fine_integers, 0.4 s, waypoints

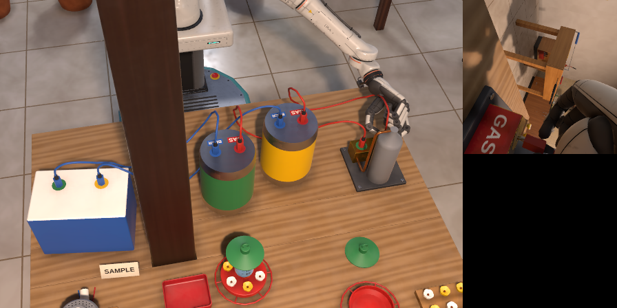R 758 569 103, 80 -45 -40, 50 87 1, 12, tips 24 43 154, 25 90 156, 9 63 92, -14 60 82, -31 58 74. Base. Camera 1821 -163 1563, -59 13 -79, 19 98 1
75839,56892,10279,5177,19278,-3309,1213,2382,4278,15417,2468,8966,15612,896,6277,9205,-1417,5991,8161,-3100,5825,7397,0,0,0

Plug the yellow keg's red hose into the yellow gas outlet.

76168,56777,12421,5186,19292,-3316,181,2398,4988,15494,2579,8288,15676,896,6220,10529,-1420,5696,9361,-3010,5501,8494,-26,-49,1
